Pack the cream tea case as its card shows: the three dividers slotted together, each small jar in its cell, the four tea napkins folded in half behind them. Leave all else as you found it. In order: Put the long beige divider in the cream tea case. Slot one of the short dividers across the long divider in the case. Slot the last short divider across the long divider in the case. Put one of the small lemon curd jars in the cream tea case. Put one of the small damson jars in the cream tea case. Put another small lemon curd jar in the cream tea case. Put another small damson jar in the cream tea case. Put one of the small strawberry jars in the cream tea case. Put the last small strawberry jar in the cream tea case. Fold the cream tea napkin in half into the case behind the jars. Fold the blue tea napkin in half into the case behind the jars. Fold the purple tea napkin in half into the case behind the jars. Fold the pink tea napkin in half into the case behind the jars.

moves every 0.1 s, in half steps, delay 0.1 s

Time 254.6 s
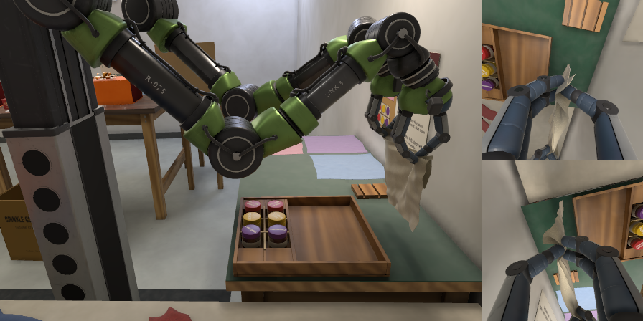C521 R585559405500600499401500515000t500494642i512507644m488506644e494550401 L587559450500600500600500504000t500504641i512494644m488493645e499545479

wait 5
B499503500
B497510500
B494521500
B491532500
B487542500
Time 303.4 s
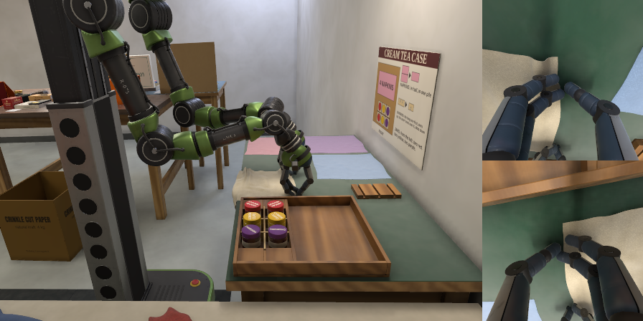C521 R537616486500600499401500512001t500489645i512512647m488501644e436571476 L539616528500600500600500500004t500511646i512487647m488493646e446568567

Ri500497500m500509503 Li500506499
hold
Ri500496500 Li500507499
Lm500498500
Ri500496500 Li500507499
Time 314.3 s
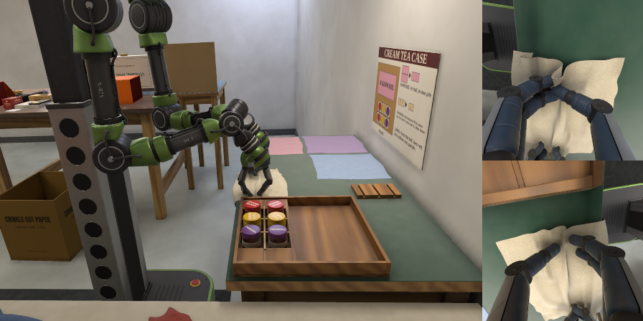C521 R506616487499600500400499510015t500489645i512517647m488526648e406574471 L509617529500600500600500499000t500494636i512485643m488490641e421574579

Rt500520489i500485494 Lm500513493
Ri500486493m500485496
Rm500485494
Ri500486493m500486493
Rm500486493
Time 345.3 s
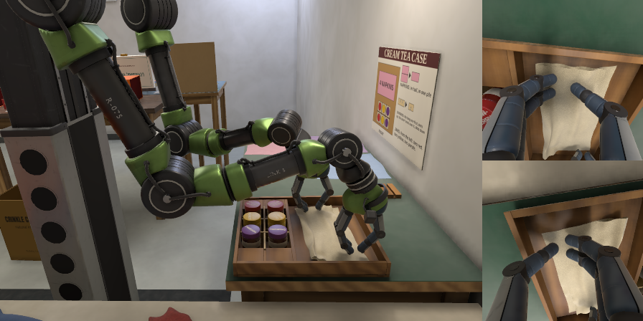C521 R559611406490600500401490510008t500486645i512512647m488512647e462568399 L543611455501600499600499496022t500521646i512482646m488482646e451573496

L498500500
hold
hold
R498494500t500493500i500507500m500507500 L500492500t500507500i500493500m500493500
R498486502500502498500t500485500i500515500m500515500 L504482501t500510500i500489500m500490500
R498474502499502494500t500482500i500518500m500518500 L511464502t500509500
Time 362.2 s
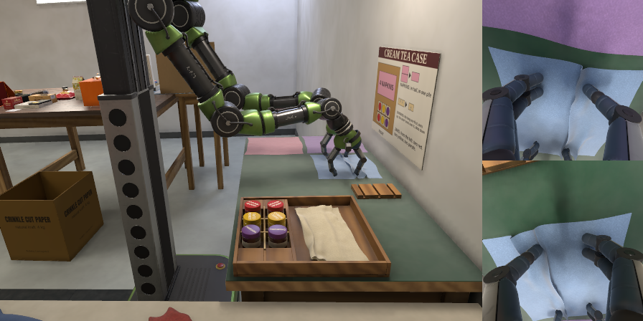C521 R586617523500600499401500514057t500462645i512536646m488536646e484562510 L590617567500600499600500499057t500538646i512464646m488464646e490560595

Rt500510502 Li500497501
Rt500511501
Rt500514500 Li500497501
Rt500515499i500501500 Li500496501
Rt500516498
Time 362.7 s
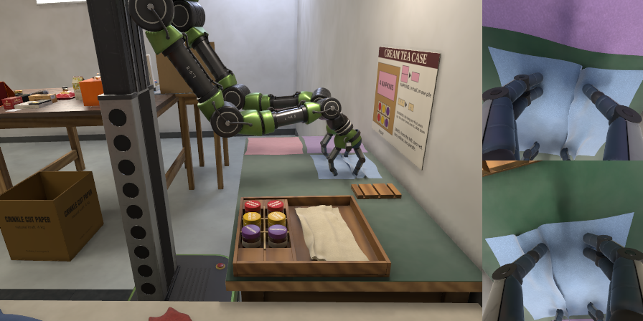C521 R587616523502600499401502514050t500470648i512537646m488537646e483562510 L590617567500600500600500499057t500538646i512464646m488464647e490560595

Rt500517497 Lm500497501
Rt500517496
Rt500517496 Lm500496500
Rt500512497
Rt500504500 Li500496500
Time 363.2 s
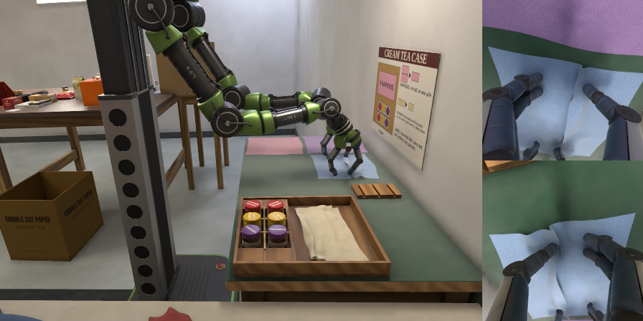C521 R586616523501600499401501514028t500491645i512536646m488536646e483562510 L590616567500600499600500499057t500538646i512464647m488464647e490560595

Rt500499501 Li500495500
hold
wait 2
Rt500497501 Lt500486501
Rt500496501 Lt500489502
Rt500495502 Lt500489502
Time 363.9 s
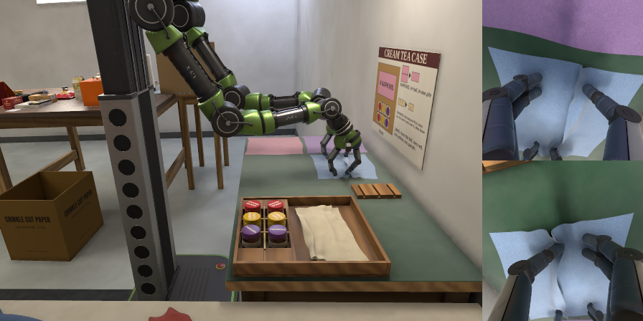C521 R586617523500600499401500514026t500492645i512536646m488535646e483562510 L590616567500600499600500499057t500537646i512463646m488462646e490560595

Rt500494502 Lt500486500
Lt500485499
Rt500494502 Lt500484498
Lt500484497
Lt500485497
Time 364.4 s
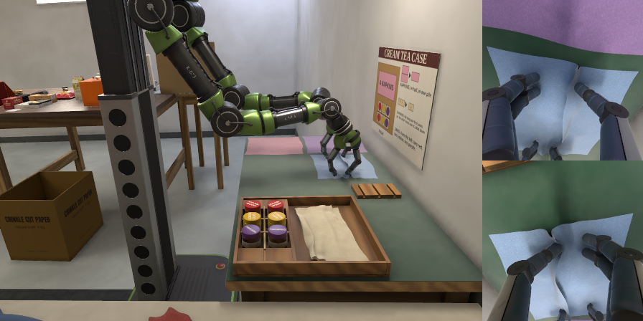C521 R586617523501600499401501514028t500491645i512536646m488536646e483562510 L590616567502600499600498499048t500525648i512459647m488460647e490561596

Lt500488498
hold
Rt500495503
hold
hold
hold
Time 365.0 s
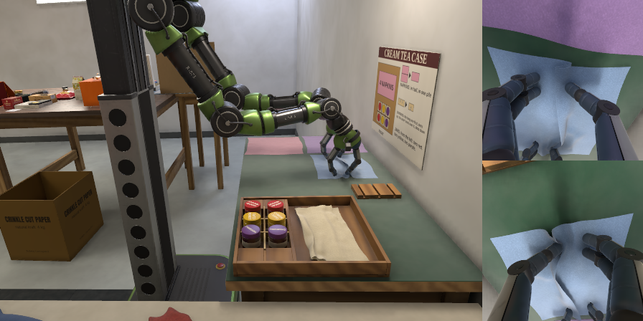C521 R586616523501600499401501514029t500491646i512537646m488537646e483562510 L590616567501600499600499499035t500512646i512460647m488460647e490561596

hold
Rt500494501 Lt500510499
Lt500512500
Rt500494500 Lt500519503
Lt500521503
Lt500523503
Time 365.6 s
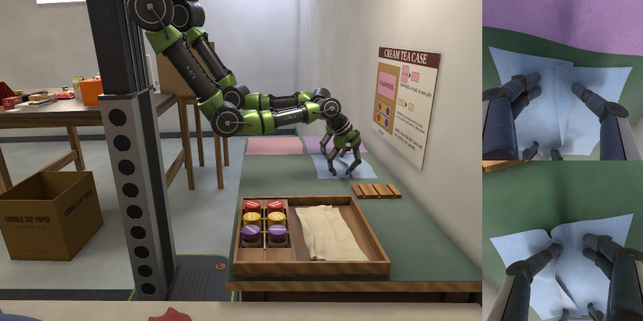C521 R586617523501600499401501514031t500489645i512537646m488537646e483562510 L589616567500600499600500499044t500522646i512460646m488461646e490561595

Rt500499501 Lt500524502
Rt500503501 Lt500524501
Rt500506501 Lt500524499
Rt500508500 Lt500524498
Rt500509499 Lt500523497
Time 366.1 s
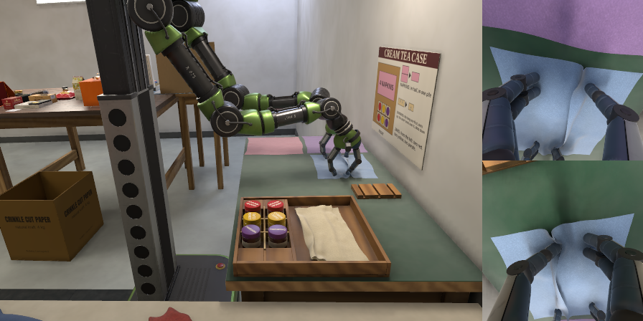C521 R586616523501600499401501514030t500490646i512538646m488537646e483562510 L589616567501600499600499499069t500546648i512459647m488460647e489561596

Rt500509497 Lt500517495
Rt500507496 Lt500502498
Rt500504495 Lt500494500
Rt500497499 Lt500491501
Rt500494502
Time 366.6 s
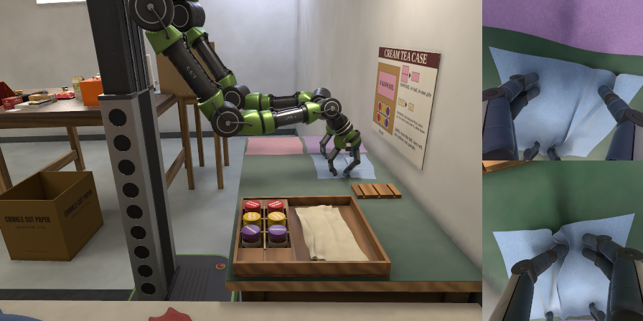C521 R586617523501600499401501514021t500497643i512536646m488535646e483562510 L589617567500600499600500499082t500559645i512458646m488459646e490560595

Rt500494503
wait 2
Rt500498501
Rt500497501 L498504502
Rt500496502 L500498502
Rt500495502 L504488501
Rt500494502 L510480500
Rt500493502 L514478499
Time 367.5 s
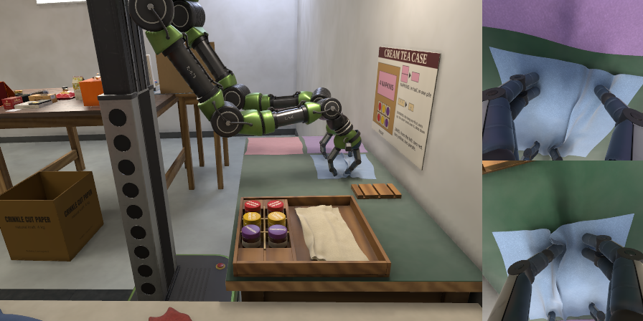C521 R586617523500600499401500514026t500492645i512536646m488535646e483562510 L590616567500600500600500499080t500556645i512459647m488460647e490560595

Rt500492502 L510484500
Rt500492502
hold
Rt500493503
Rt500495503
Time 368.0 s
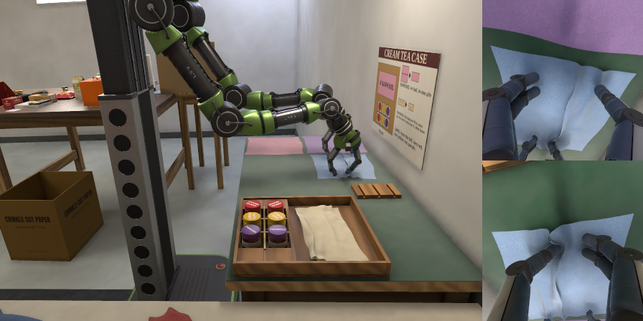C521 R586616523501600499401501514030t500490646i512537646m488536646e483562510 L591613567500600499600500499079t500556645i512459647m488460647e492559595

Rt500496503
Rt500497503 L500502500t500496500i500503500m500503500
Rt500498502 L508502498500500502500t500487500i500512500m500512500
Rt500499501 L516502499501500504500t500487500i500512500m500512500
Rt500499500 L522506497501500506500t500487500i500511500m500506500
Rt500499498 L524508499t500488500i500505500m500505500
L516512499499500504500t500488500i500503500
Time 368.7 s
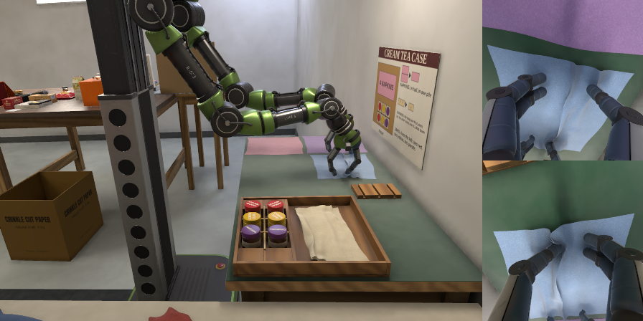C521 R586616523501600499401501514029t500491646i512538646m488537646e483562510 L593613567499600500600501499056t500543645i512470647m488470647e494557594

Rt500498498 L510514500t500496500m500501500
Rt500500499 L502518500t500496499i500505499m500506499
Rt500501501 L500518500t500498500i500501500m500501500
Lt500496500i500499500
Lt500499500i500501500m500501500
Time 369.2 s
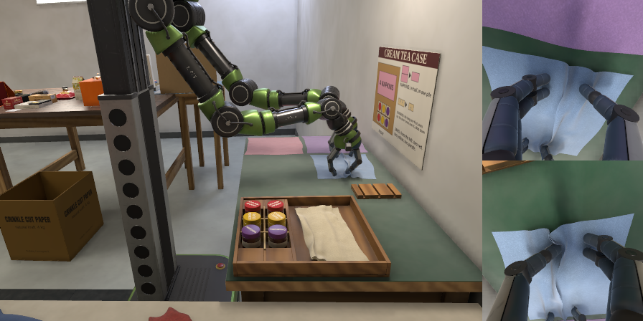C521 R586617523500600499401500514030t500490644i512537646m488537646e483562510 L596616567496600499600504499041t500533645i512475646m488474646e498555594

Lt500493499i500507499m500507499
Lt500487497i500512497m500512497
L498504500t500491498i500508498m500508498
Lt500497500i500503500m500503500
Rt500500501 Lt500507502i500490502m500490502
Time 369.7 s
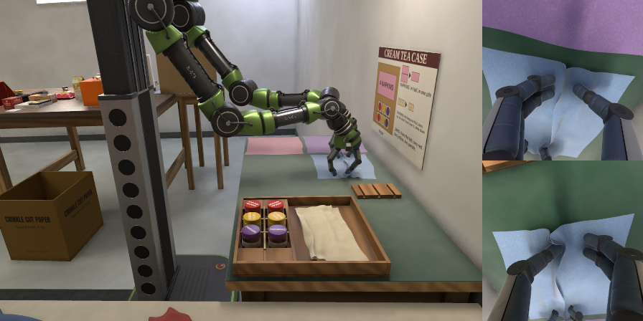C521 R586617523500600499401501514029t500491645i512538646m488537646e483562510 L596617567497600499600503499022t500522643i512483644m488483644e498555594

hold
Lt500507502
Lt500506502
Lt500506502
Rt500499500 Lm500499500
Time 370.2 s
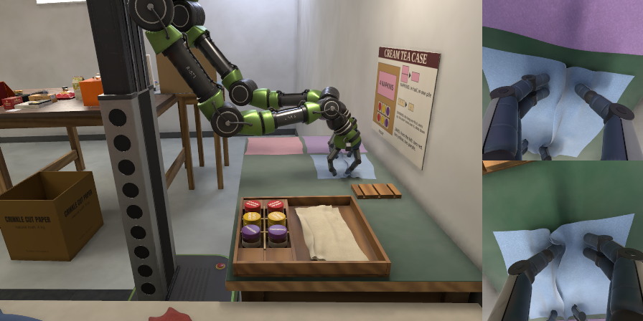C521 R586616523501600499401501514029t500491646i512538646m488537646e483562510 L596616567497600499600503499037t500527645i512473646m488473646e498555594

Li500509501m500509501
Rt500499499 Lt500505501i500507501m500507501
Li500508501m500508501
Li500510499m500510499
Li500510499m500509499
hold
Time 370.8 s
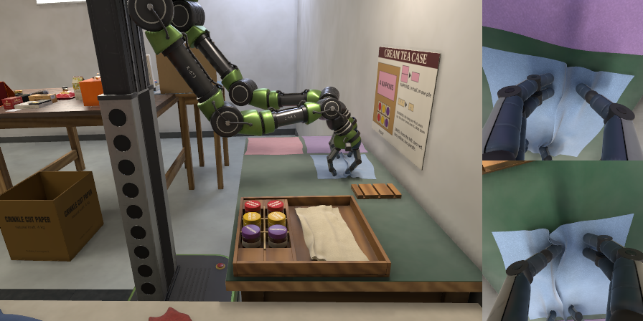C521 R586617523500600499401500514029t500490645i512537646m488537646e483562510 L596616567497600499600503499030t500529646i512480648m488482647e498555594

Rt500501501
hold
hold
hold
Lt500489500
Lt500491502
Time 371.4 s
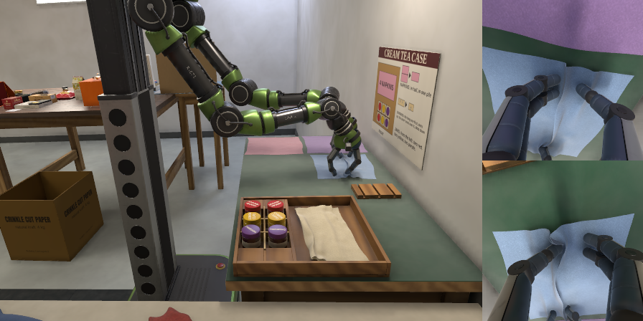C521 R586616523501600499401501514029t500491646i512538646m488537646e483562510 L596616567497600499600503499022t500528645i512489647m488489646e498555594

Rt500499500
hold
Rt500498500
hold
Rt500498500
hold
Rt500499501
hold
Rt500500502
Rt500501502
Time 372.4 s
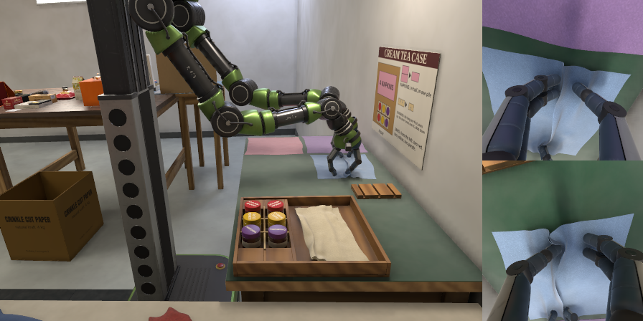C521 R586617523500600499401500514030t500491645i512538646m488537646e483562510 L597616567498600499600502499017t500523648i512489647m488489646e498555594

hold
Rt500500501
R494508499t500507499i500495500m500495500 Lt500488497i500505500m500505500
R494504499 L494508499
Ri500495500m500495500 L494506499t500489498i500505500m500505500
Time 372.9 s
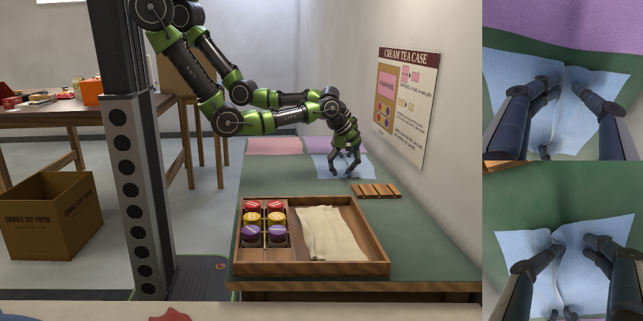C521 R587616523501600499401501514026t500493647i512536646m488536646e483562510 L596616567498600499600502499011t500519647i512491647m488491647e498555594

R494504499i500495500m500495500 Lt500493499i500505500m500505500
Ri500495500m500495500 Lt500494500i500505500m500505500
Ri500495500m500495500 Lt500494500i500505500m500505500
Ri500495500m500495500 Lt500493499i500505499m500505499
Ri500495500m500495500 L496504501t500492499
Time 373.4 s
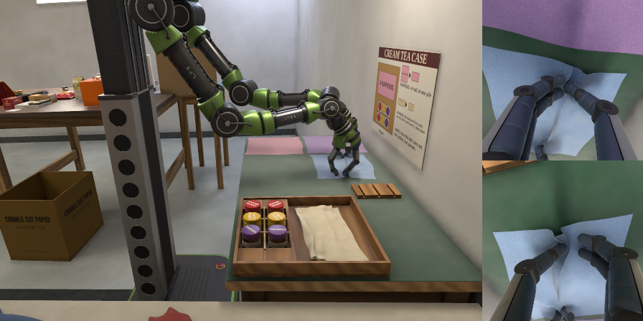C521 R586616523500600499401500514014t500498646i512529646m488529646e483563510 L596616566497600499600503499000t500511647i512496647m488496647e498555594

Ri500495500m500495500 Lt500496498i500502499m500502499
Ri500495500 Lt500488494i500509496m500508496
Ri500495500m500495500 Lt500480489i500515492m500515493
Ri500495500m500495500 Lt500474486i500520490m500519490
Ri500495500m500494500 Li500519490
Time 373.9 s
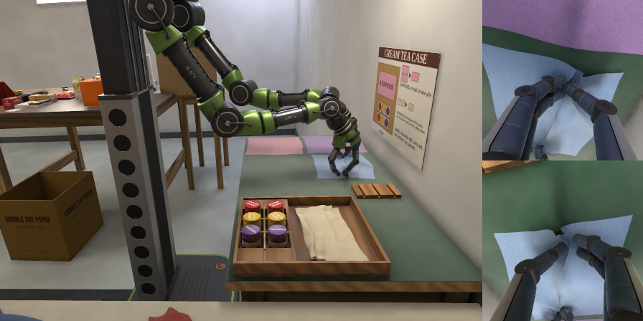C521 R586616523500600499401500514009t500499646i512522646m488527647e483562510 L596616566497600499600503499000t500509646i512497647m488498646e498555594

R500502500i500495500 Lt500476487
Ri500495500m500494499
Ri500495500m500494499
Ri500495500m500494500
Ri500495500m500495500
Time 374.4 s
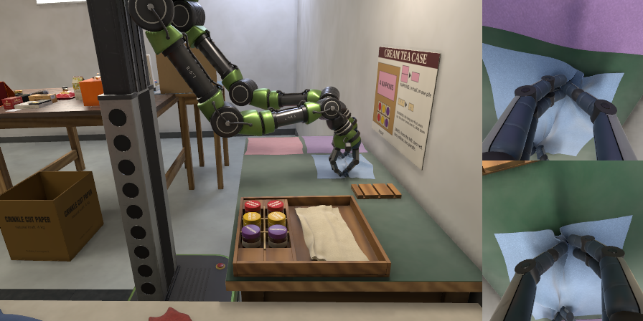C521 R586616523500600499401500514002t500499645i512515647m488521646e483562510 L596616566497600499600503499000t500508646i512497647m488499646e498555594

Ri500495500m500495500
Ri500495500m500494500
Ri500494500m500495500
Ri500494499m500495500
R500502500i500498499m500495500 L498502500
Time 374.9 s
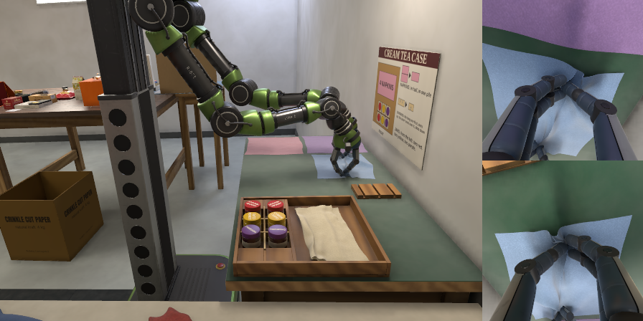C521 R586616523500600499401500514000t500498646i512512648m488514647e483562510 L596616566497600499600503499000t500508646i512497647m488499646e498555594

R500500500m500495500 L498498500
R502498500m500494500
R500496500m500493499 L498496500
R500496500m500493499 L498496500m500517491
Rm500493499 L498496500
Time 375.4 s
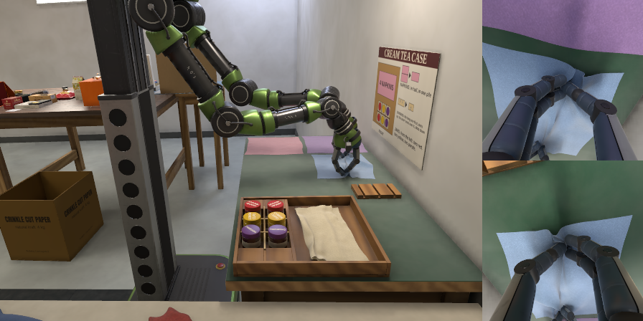C521 R586616523500600499401500514000t500497646i512511647m488509647e483562510 L596616567497600499600503499000t500508646i512497647m488499646e498555594

R500494500m500493499 L496494501
R500492500m500492499 L496492501
R502488500t500507497i500495499m500493497 L494488501
R504484499t500515491i500489495m500487493 L494484499
R506480501t500523486i500483492m500481489 L492480500
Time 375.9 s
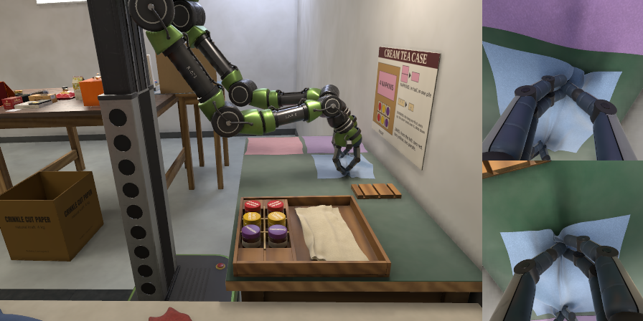C521 R587614523500600499401500514000t500497646i512510647m488506648e484562510 L595614567497600499600503499000t500508646i512497647m488499646e497556594

R506476501t500522486i500483492 L492476500
R504480501 L492480502
R502486500
hold
Rt500519488
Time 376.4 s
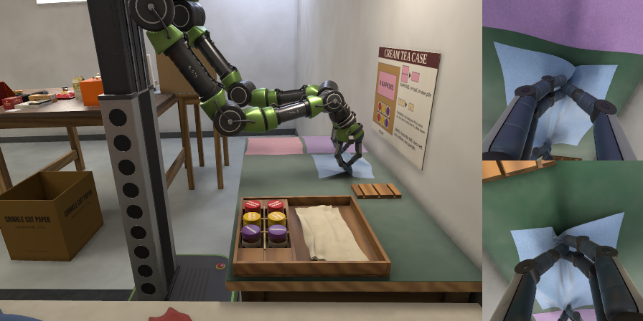C521 R588610523500600499401500514000t500501644i512509646m488503646e485561510 L594610567497600499600503499000t500508646i512497647m488499646e496556594

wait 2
R498492500 L498492500
R500482500 L496482499502498498500
R500472502500502500500 L494472499
R502466500 L492466500501496496500
R502464500 L492462500499496496500
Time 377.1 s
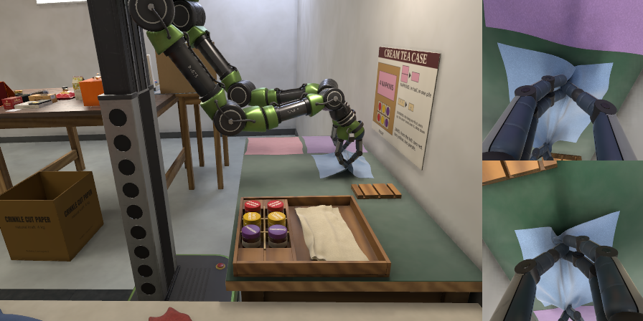C521 R588608523500600499401500514000t500501644i512509646m488503646e485561510 L594608567497600500600503500000t500508646i512497647m488499646e496557594

R502462500500502500500 L492460502499496496500
R500458500 L494458501
R500454502500502500500 L494454501500498498500
R500446502 L494448499
R500440502 L494440499
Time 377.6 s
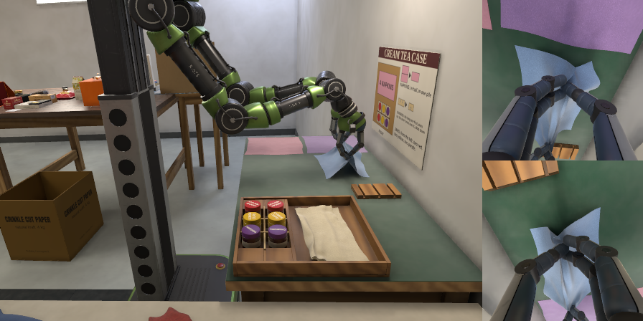C521 R589600523500600499401500516000t500501644i512509646m488503646e487560510 L593600567500600499600500502000t500508646i512497647m488499646e494557594

R498436500 L494436501
R498434500 L496432501
R500432500 L496432501
R500432500 L496432501
R500434500 L494434501
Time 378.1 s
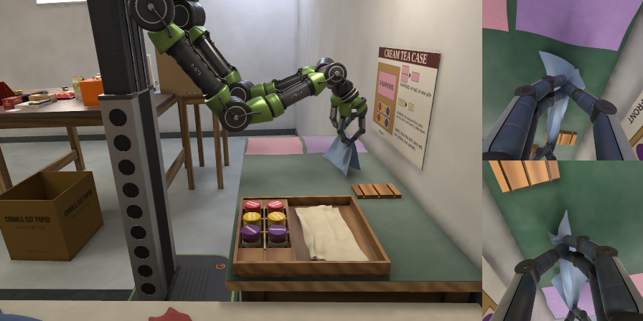C521 R589587523500600499401501516000t500501644i512509646m488503646e490558511 L593587567500600499600500502000t500508646i512497647m488499646e496556594

R498438500 L494438501
R498448502 L496448501
R498460502 L496460499
hold
R498488500
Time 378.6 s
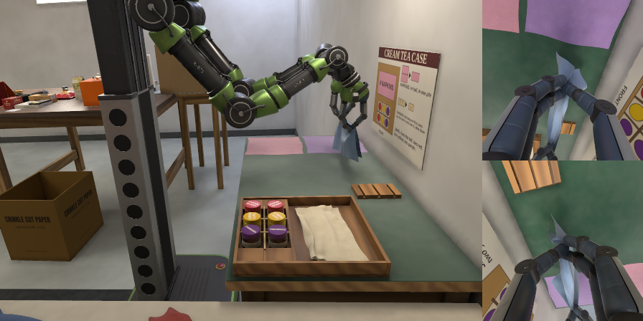C521 R589576523500600499401501516000t500501644i512509646m488503646e494555512 L592576567500600499600500502000t500508646i512497647m488499646e499554593

L498498500
hold
hold
L498500500
hold
